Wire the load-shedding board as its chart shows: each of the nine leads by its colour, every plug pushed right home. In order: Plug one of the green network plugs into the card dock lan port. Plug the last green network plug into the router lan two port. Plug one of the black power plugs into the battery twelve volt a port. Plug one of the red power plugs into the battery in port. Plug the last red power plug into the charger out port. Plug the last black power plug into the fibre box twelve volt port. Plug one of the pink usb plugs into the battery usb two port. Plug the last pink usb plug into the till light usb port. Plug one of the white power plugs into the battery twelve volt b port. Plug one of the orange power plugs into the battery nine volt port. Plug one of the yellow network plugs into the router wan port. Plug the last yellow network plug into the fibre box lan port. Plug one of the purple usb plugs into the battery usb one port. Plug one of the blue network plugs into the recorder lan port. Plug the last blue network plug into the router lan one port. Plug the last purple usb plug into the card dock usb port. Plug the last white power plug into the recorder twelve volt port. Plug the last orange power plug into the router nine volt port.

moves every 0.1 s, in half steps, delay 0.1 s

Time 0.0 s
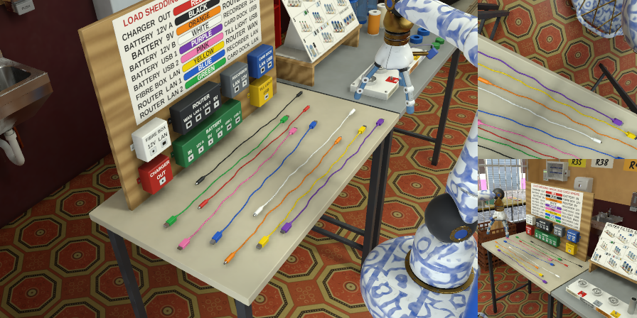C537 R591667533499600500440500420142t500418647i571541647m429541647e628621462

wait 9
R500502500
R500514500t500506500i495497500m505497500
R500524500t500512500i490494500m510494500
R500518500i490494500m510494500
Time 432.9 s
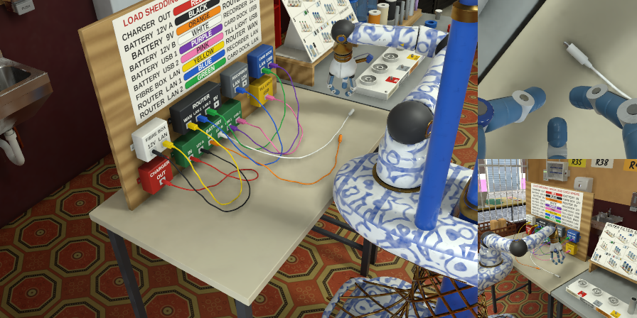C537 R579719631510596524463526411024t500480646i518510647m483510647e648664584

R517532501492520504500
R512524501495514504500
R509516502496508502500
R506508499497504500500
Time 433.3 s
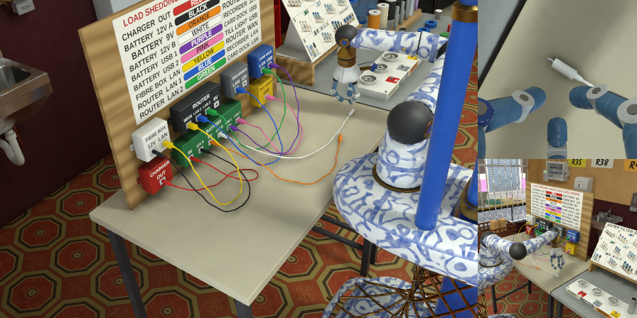C537 R583726631510598517450520416024t500480646i518510647m483510647e649668584

hold
hold
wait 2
R500500500t500501500i497498499m502499499
R500504500t500507497i490494495m509495495
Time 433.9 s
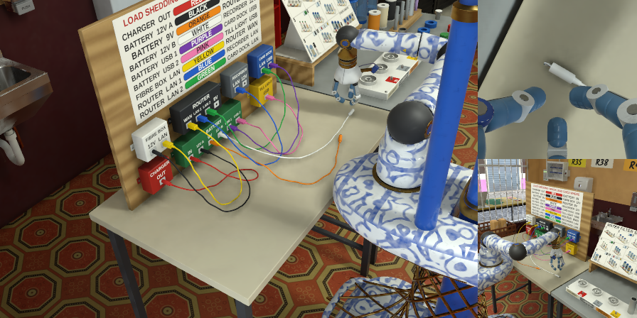C537 R583727631510598515449518416024t500480646i518510647m483510647e649669584

R503508500t500501500i497498499m502499499
R504508498t500507497i491495496m509495496
R504508498t500498501i504502502m496502502
R504508498t500498501m497502502
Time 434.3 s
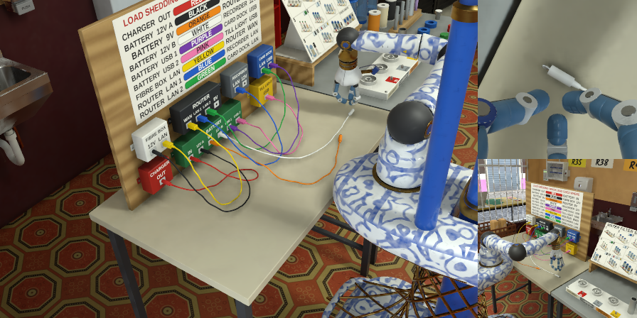C537 R584728631510598515449518416010t500485645i510506644m489506644e650669583

R506508499500498500500
R506508499
R504510498
R504510498
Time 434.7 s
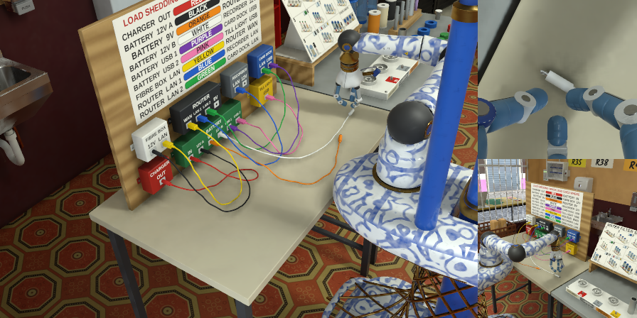C537 R585730631510598516449518416019t500482646i515508646m485509646e651670583

R504508498502498501500e509512494
R504508498
R504508498
R503508500
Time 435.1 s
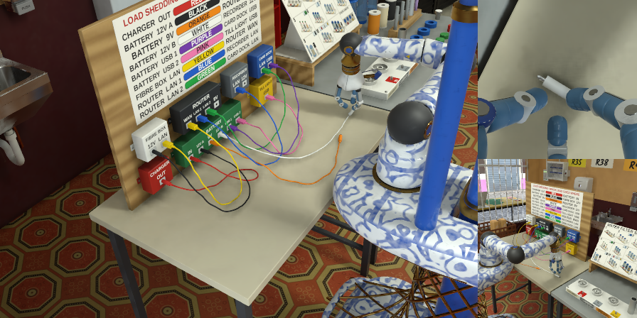C537 R586732630509598516450519415019t500482646i515509646m485509646e652672582

R503508500
R503510500
R501510498
R500508500
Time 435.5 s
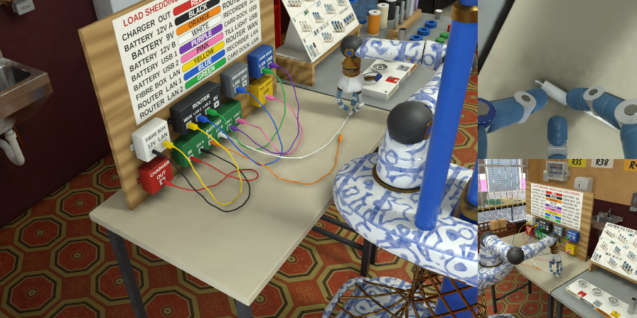C537 R587734630509598516450519415019t500482646i515509646m485509646e653673582

R500506500
R499506502
R499504502
R499504502
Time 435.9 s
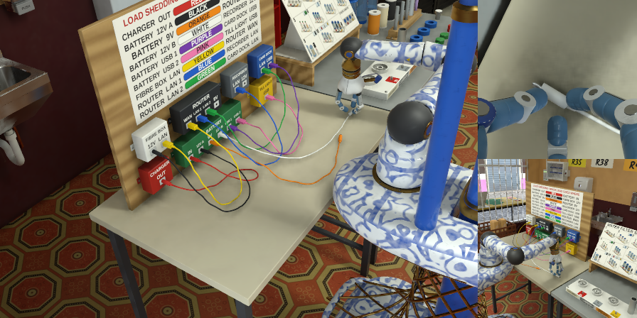C537 R586736630509598516450519415019t500482646i515509646m485509646e653674582

R500504500
R498504499
R497504500
R499504502
